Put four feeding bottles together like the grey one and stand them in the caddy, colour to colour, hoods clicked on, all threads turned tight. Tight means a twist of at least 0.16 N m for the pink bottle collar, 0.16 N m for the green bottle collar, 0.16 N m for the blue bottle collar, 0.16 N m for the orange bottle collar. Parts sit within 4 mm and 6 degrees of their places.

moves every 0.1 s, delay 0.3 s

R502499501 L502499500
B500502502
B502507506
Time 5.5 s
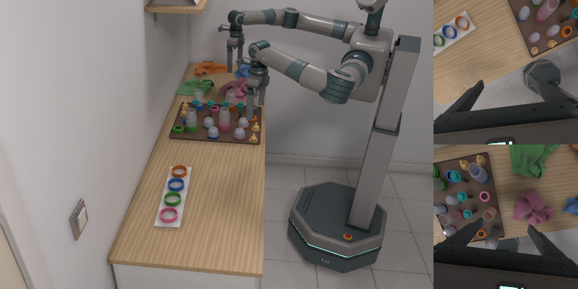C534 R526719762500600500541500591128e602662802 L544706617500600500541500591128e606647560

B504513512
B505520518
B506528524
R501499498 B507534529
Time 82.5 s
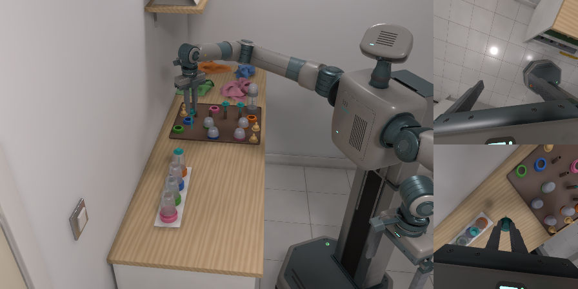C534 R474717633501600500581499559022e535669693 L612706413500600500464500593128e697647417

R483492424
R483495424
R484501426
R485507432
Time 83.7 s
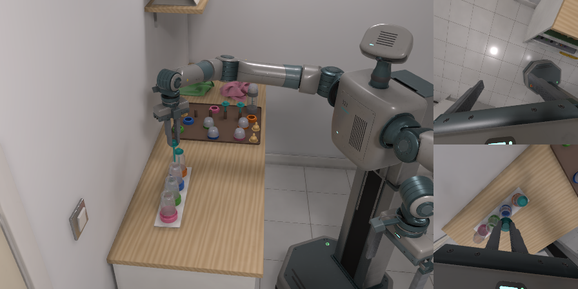C534 R461718576500600500581500559022e513667641 L612706413500600500464500593128e697647417

hold
R501499503
R501499504
hold
hold
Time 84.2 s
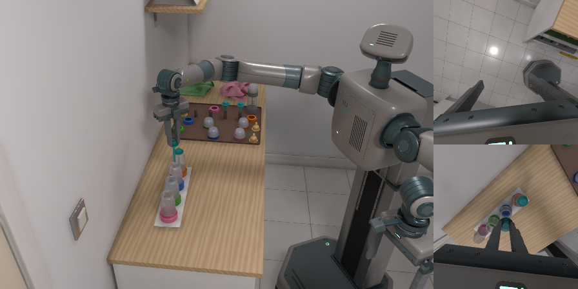C534 R461718576500600500581500559022e513667641 L612706413500600500464500593128e697647417

hold
R501509501
R501521501
R501540501
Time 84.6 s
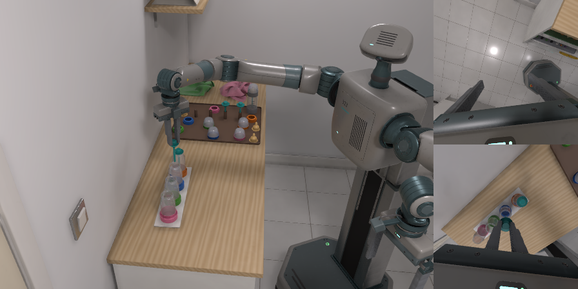C534 R461718576500600500581500559022e513667642 L612706413500600500464500593128e697647417

R500553501e500525503
R501556501
R500547501
R501532501
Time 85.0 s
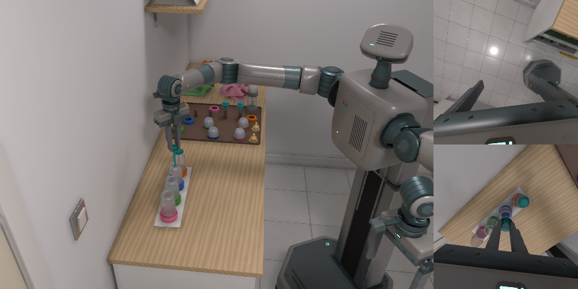C534 R461727576500600500581500559022e513670642 L612706413500600500464500593128e697647417

R501520501
hold
hold
hold
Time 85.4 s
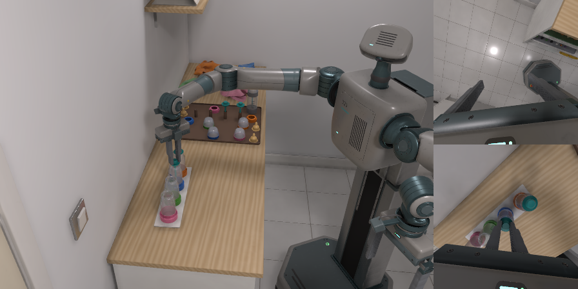C534 R461742576500600500581499559022e513678643 L612706413500600500464500593128e697647417

hold
R501506502
R501509502
R501513502
R501515502500500500500
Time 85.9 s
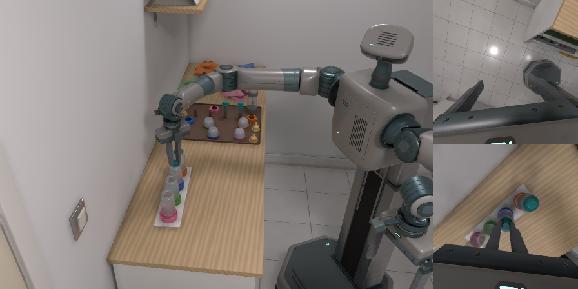C534 R461743576500600500581500559022e513679643 L612706413500600500464500593128e697647417

R501514502
hold
hold
hold
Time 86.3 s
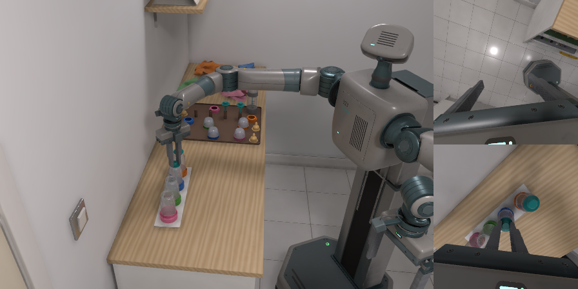C534 R461744576500600500581500559023e514680644 L612706413500600500464500593128e697647417

R500506502
R500500502500500500517
R501499502
hold
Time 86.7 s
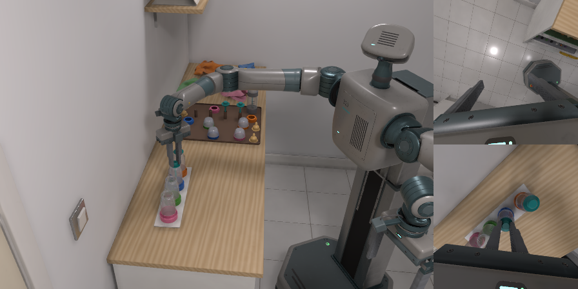C534 R461744576499600500581501559022e514680643 L613706413500600500464500593128e697647417

R502499502500500500500
hold
hold
hold
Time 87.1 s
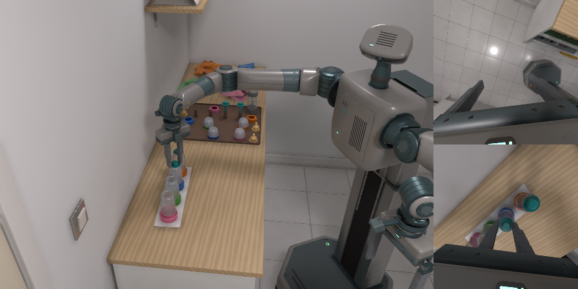C534 R461744576500600500581500559039e514680644 L612706413500600500464500593128e697647417

hold
R501498501
R501490502
R502482506
R509477524
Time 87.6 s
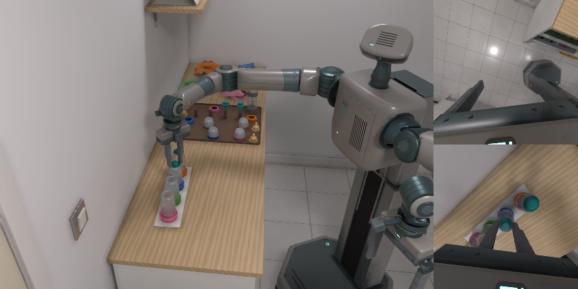C534 R461744576500600500581500559039e514680644 L612706413500600500464500593128e697647417

R518479546
R524485565
R528491574
R529496576
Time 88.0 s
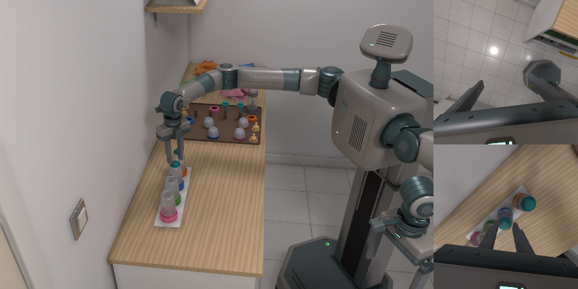C534 R462740578500600500581500559039e514678646 L612706413500600500464500593128e697647417

R530499576
R530501576
R530502576
R530503576
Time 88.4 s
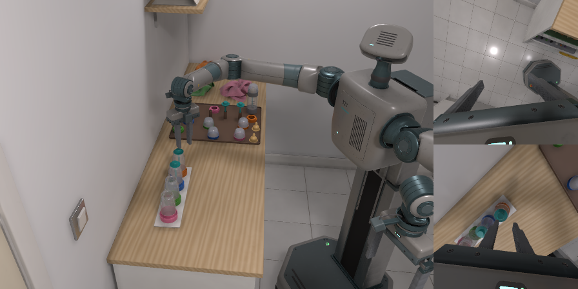C534 R470736601499600500581501559039e521677670 L612706413500600500464500593128e697647417

R530503576
R529502576
R529502576
R529502576
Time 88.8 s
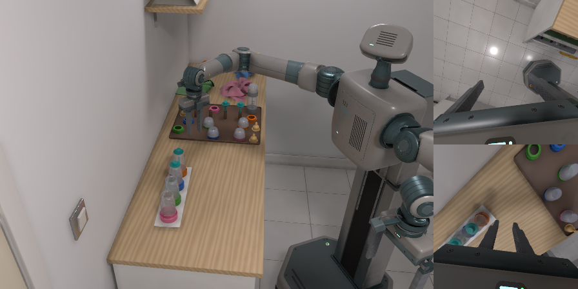C534 R480736627499600500581501559039e535677693 L612706413500600500464500593128e697647417

R530503575
R529502575
R530502575
R529502576
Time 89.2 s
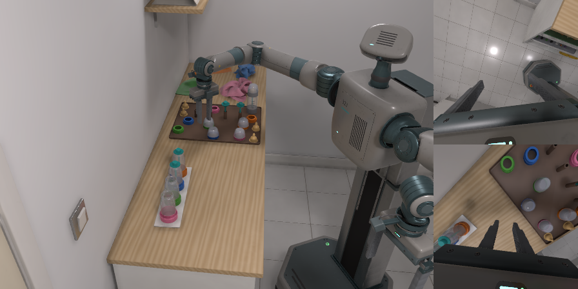C534 R490737653499600500581501559039e553677711 L612706413500600500464500593128e697647417

R529503575
R529505575
R529506574e549496517 Le499498500
R528509573
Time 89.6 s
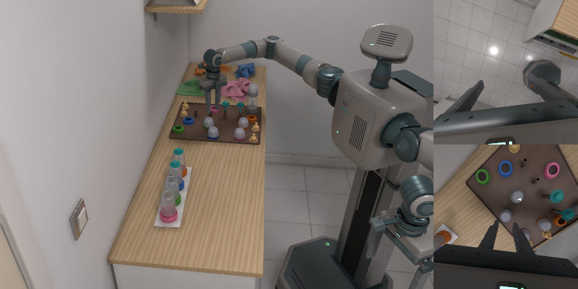C534 R499738679499600499581501559039e573674723 L612706413500600500464500593128e697647417

R527512568
R521515552
R515514535
R507510517
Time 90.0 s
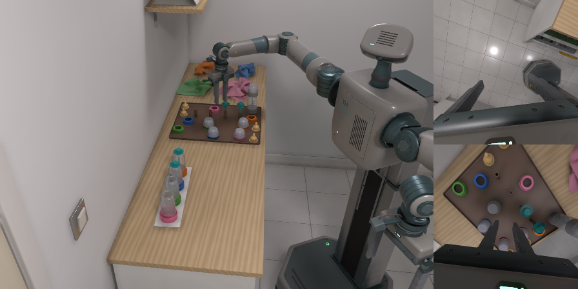C534 R509741705500600499581501559039e590672730 L612706413500600500464500593128e697647417

hold
hold
hold
hold
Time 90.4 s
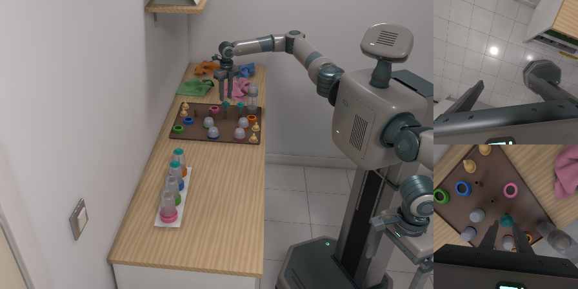C534 R514746720500600499581501559039e598671732 L612706413500600500464500593128e697647417

hold
hold
R501499498
hold
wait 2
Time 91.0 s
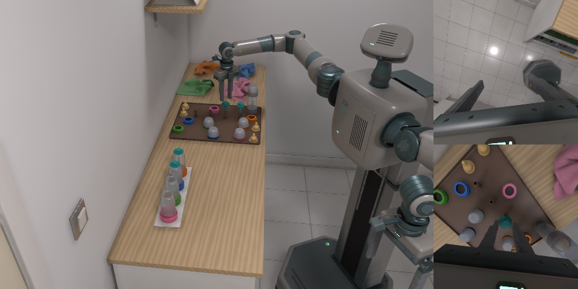C534 R514746720500600500581500559039e598671732 L612706413500600500464500593128e697647417

hold
R501506500
R501512500
R502517500
R501516500
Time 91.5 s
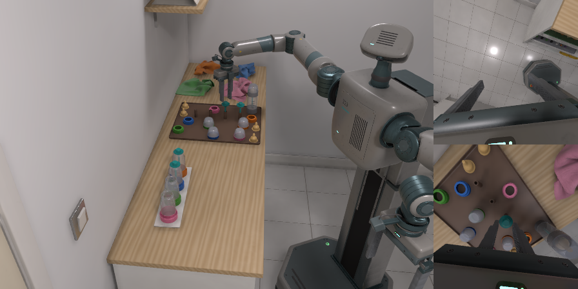C534 R514746720500600500581500559039e598671732 L612706413500600500464500593128e697647417

R501510501
hold
hold
R502500500500500500480
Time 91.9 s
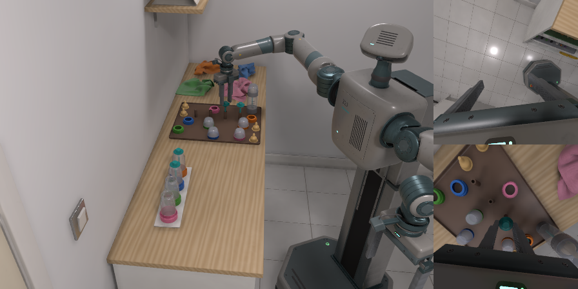C534 R514752719500600500581500559039e598671732 L612706413500600500464500593128e697647417

hold
hold
hold
R500500500500500500496
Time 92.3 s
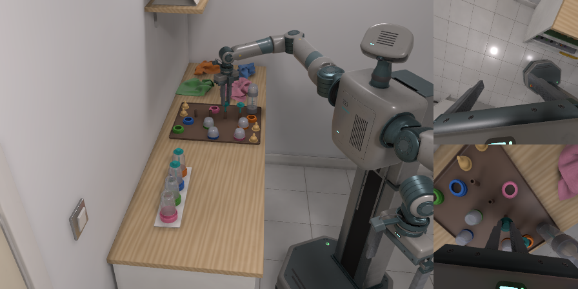C534 R514752720500600500581500559023e597671732 L612706413500600500464500593128e697647417

hold
hold
hold
R501492500
R501481500
